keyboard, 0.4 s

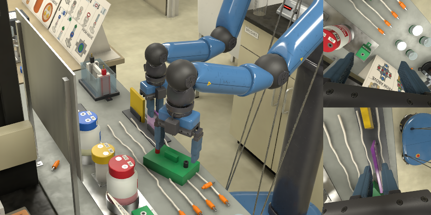R 3 982 1479, 0 100 0, 86 0 51, 23. L 63 816 1051, 0 100 0, 86 0 -51, 94. Base. Camera 1085, 1 55 84, 100 -3 0

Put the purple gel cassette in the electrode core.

R> d1 f1 s1 x23
